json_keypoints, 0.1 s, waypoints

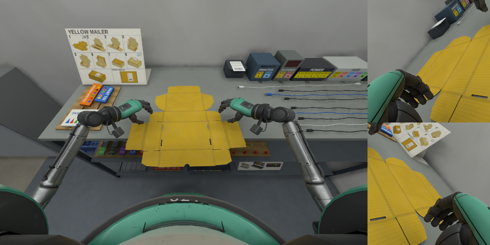R 477 -197 911, 27 25 -93, 71 60 37, 45, tips 15 16 125, 21 77 125, 4 77 125, -12 78 122, -28 79 109. L 472 179 909, 29 -24 -93, -72 58 -38, 46, tips 15 -16 125, 21 -77 125, 4 -76 125, -12 -77 122, -28 -79 109. Base. Head 0 50. Camera 109 2 1359, 59 0 -81, 0 -100 0
{"right": {"points": [445.0, -226.4, 1022.6, 454.1, -216.5, 899.0, 500.5, -177.2, 922.9], "thumb": [15.3, 16.4, 124.7], "index": [20.9, 76.5, 125.4], "middle": [4.1, 76.9, 125.1], "ring": [-12.4, 77.5, 121.8], "little": [-27.7, 79.2, 109.0]}, "left": {"points": [437.3, 208.7, 1019.9, 448.2, 198.6, 896.4, 495.3, 160.3, 921.0], "thumb": [15.2, -16.1, 124.8], "index": [20.9, -76.8, 125.3], "middle": [4.1, -76.5, 125.3], "ring": [-12.4, -77.4, 121.7], "little": [-27.6, -79.1, 109.0]}, "base": [0.0, 0.0, 0.000], "head": [-0.001, 0.875]}

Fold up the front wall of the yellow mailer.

{"right": {"points": [439.3, -227.5, 1024.8, 449.6, -217.8, 901.2, 495.7, -178.4, 925.4], "thumb": [15.5, 16.1, 124.7], "index": [20.9, 75.7, 125.4], "middle": [4.0, 77.1, 125.4], "ring": [-12.4, 77.9, 121.7], "little": [-27.6, 79.0, 109.0]}, "left": {"points": [431.5, 207.5, 1022.4, 443.5, 197.3, 899.0, 490.6, 159.5, 924.1], "thumb": [14.8, -15.9, 124.8], "index": [20.9, -78.2, 125.6], "middle": [4.1, -75.7, 125.3], "ring": [-12.4, -77.8, 121.6], "little": [-27.6, -78.9, 109.0]}, "base": [-21.3, -4.8, 0.002], "head": [0.001, 0.873]}
